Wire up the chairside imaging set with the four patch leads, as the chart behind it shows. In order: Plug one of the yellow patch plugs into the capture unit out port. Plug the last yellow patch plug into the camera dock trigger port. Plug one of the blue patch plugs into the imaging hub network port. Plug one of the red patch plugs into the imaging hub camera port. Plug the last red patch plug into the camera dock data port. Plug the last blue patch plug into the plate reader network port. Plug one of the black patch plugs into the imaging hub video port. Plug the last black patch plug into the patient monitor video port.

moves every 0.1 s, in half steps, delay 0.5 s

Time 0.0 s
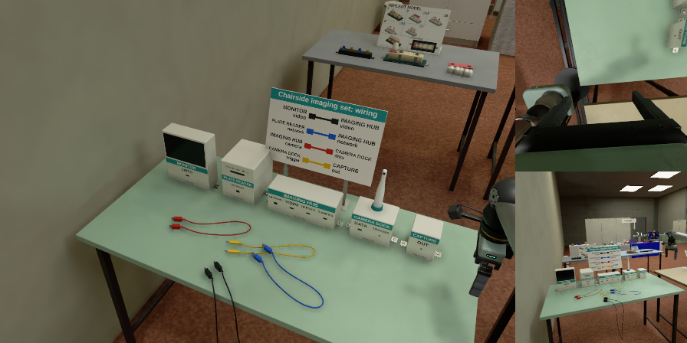C536 R629692412500600500544500590110e628666328

hold
B502500500
B506500500
B513500500
B520500500
B526500500
B532500500
B538500500
B544501500
B548501500
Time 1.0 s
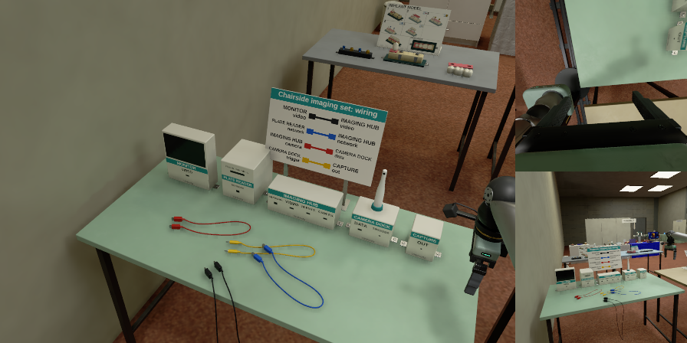C536 R625692414500600500544500590110e626666329

B553500500
B557500500
B561500500
B564500500
B566500500
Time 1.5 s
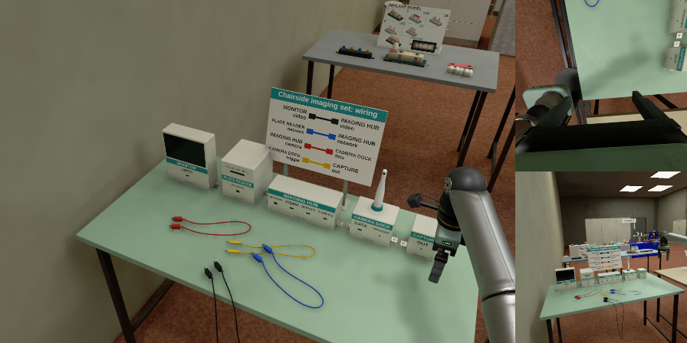C536 R606692422500600500544500590110e609666337

B568501501
B570501501
B572500500
B572500500
B571500500
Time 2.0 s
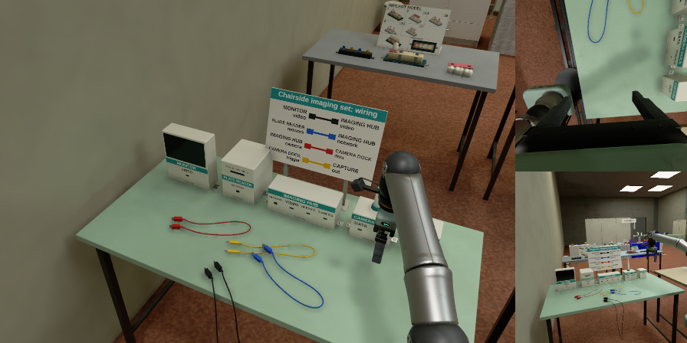C536 R577692437500600500544500590110e580666351

B570500500
B569500500
B567500500
B564500500
B561501500
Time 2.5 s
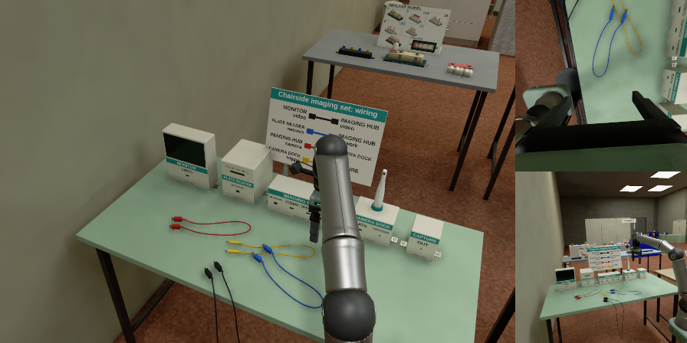C536 R541692454500600500544500590110e544666368

B558501500
B553499500
B549500500
B544501500
B538500500
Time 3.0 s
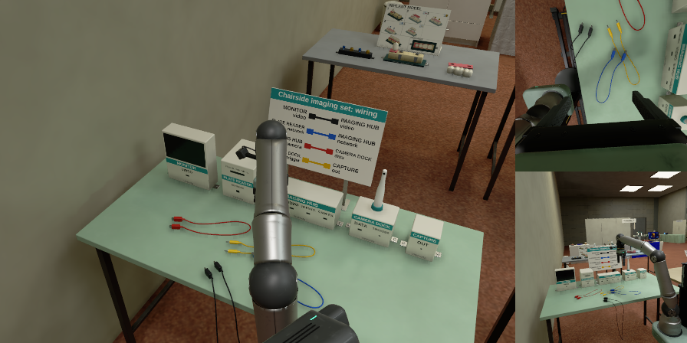C536 R508692471500600500544500590110e511666385

B532500500
B527500500
B521500500
B514500500
B507500500
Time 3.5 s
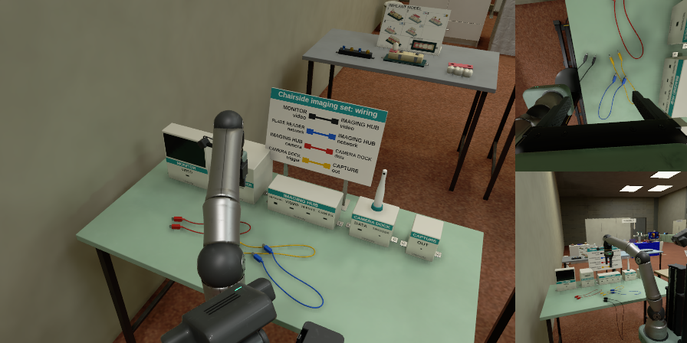C536 R482692483500600500544500590110e484666397

hold
hold
hold
hold
R506524502502496504460
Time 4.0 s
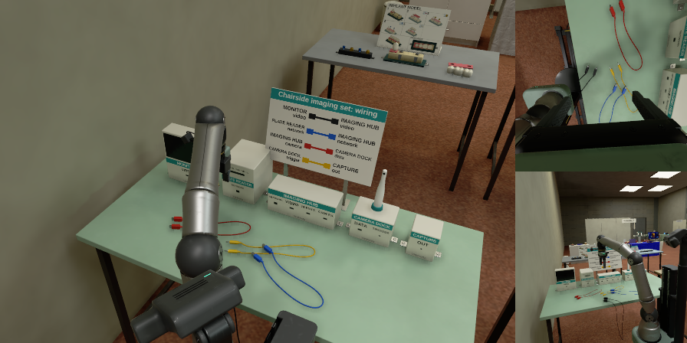C536 R472692488500600500544500590110e472666403

R511548506504490511460
R515566507508484519460
R517578508511480526463
R521580506511476529500
R520580507510474530500
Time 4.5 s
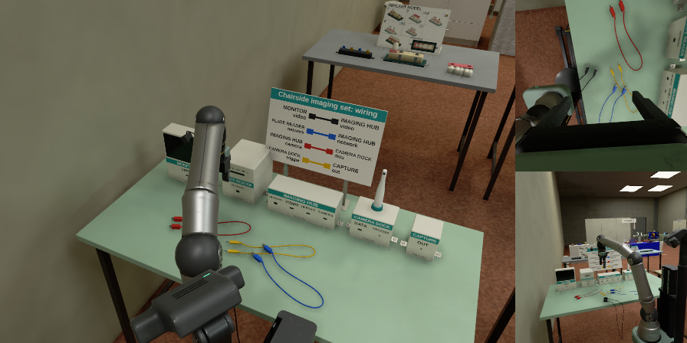C536 R472693488500600500544500590110e472666403

R520580507508476529500
R521580509507478528500
R518568506504482521500
R514550505502490514500
R506526502501496506500
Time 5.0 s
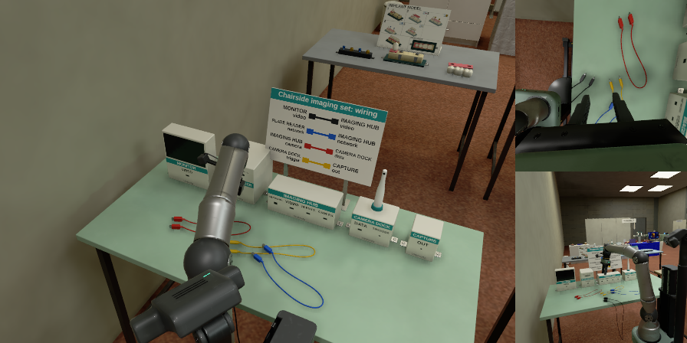C536 R476713490478597506526500597040e477665397

hold
R500500500
hold
R499504502500500500485
R498526506500498500500
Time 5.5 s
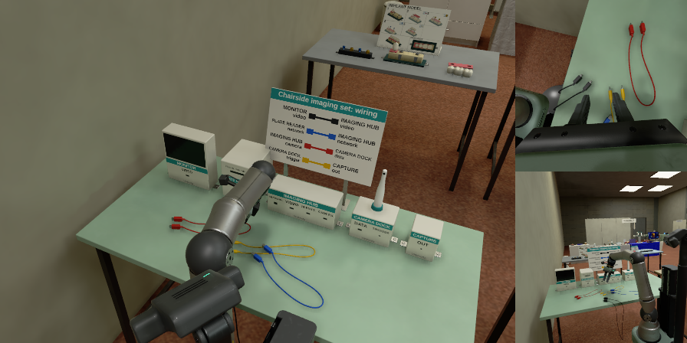C536 R481730491458591504510500599040e478666403

R496552515
R495580524500498500500
R495594526500498500500
R496584522500498500500
R496560515500498500500
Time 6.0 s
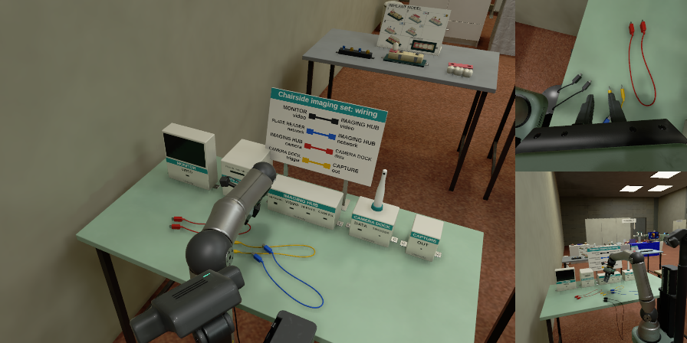C536 R481732492458591505510500600025e477666404

R498530509
hold
hold
hold
hold
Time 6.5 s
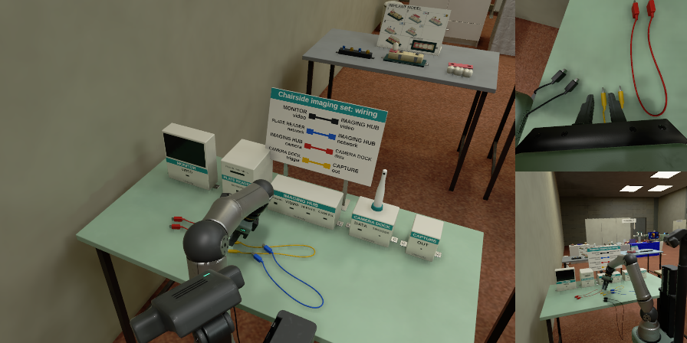C536 R479753497458591503507500600025e474669415

R507518498
R512536497500502500500
R508540499
R503534500
R500526500
R502516501
